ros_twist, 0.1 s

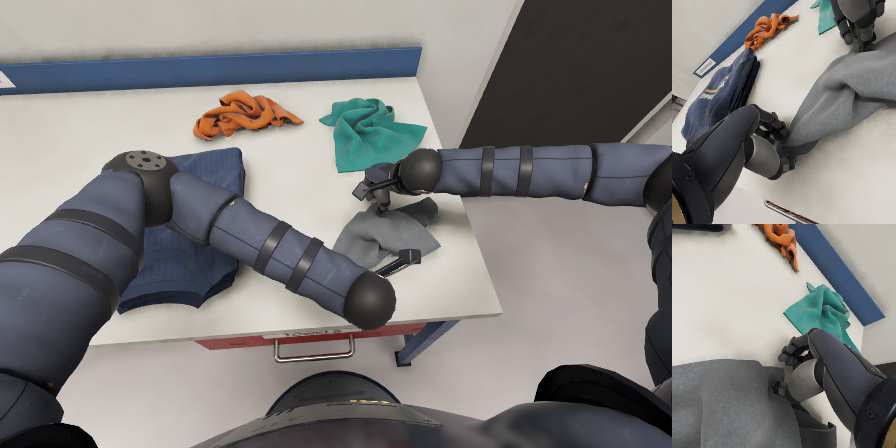R 533 -140 819, -3 -1 -100, 96 27 -3, 29, tips 15 25 124, 21 69 125, 4 70 125, -13 67 122, -28 69 110. L 352 -17 815, 4 2 -100, -87 -49 -5, 30, tips 15 -27 123, 21 -71 125, 4 -73 125, -12 -70 122, -28 -72 110. Base. Head -6 57. Camera 118 -7 1391, 54 -5 -84, -10 -100 0

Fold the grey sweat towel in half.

right_twist: {linear: {x: -0.009, y: -0.005, z: -0.003}, angular: {x: 0.00, y: 0.00, z: 0.00}}
right_gripper: {position: 0.026}
right_thumb: {thumb_x: -0.008, thumb_y: -0.046, thumb_z: 0.015}
right_index: {index_x: 0.000, index_y: 0.000, index_z: 0.000}
right_middle: {middle_x: 0.000, middle_y: -0.009, middle_z: 0.007}
right_ring: {ring_x: 0.000, ring_y: 0.014, ring_z: 0.000}
right_little: {little_x: 0.009, little_y: 0.015, little_z: 0.000}
left_twist: {linear: {x: 0.000, y: 0.000, z: 0.000}, angular: {x: 0.00, y: 0.00, z: 0.00}}
left_gripper: {position: 0.007}
left_thumb: {thumb_x: -0.005, thumb_y: -0.016, thumb_z: -0.008}
left_index: {index_x: 0.000, index_y: 0.024, index_z: -0.002}
left_middle: {middle_x: 0.000, middle_y: 0.013, middle_z: -0.002}
left_ring: {ring_x: 0.000, ring_y: 0.026, ring_z: 0.000}
left_little: {little_x: -0.001, little_y: 0.015, little_z: 0.000}
cmd_vel: {linear: {x: 0.000, y: 0.000}, angular: {z: 0.00}}
head: {pan: 0.00, tilt: 0.00}
